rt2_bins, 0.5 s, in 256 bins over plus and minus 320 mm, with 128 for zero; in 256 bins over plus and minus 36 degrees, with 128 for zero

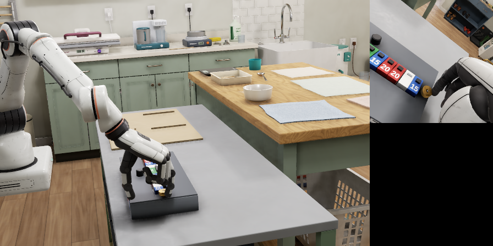R 478 -510 80, -6 0 -100, 100 -2 -6, 51, tips 22 19 176, 21 119 178, 9 62 105, -14 57 94, -30 55 85. Base. Camera 334 -1684 605, 20 94 -27, 97 -23 -5

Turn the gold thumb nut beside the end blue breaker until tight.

0 119 129 128 128 128 128 168 128 128 128 128 126 128 128 128 128 128 128 128 128 128 128 128 128 128
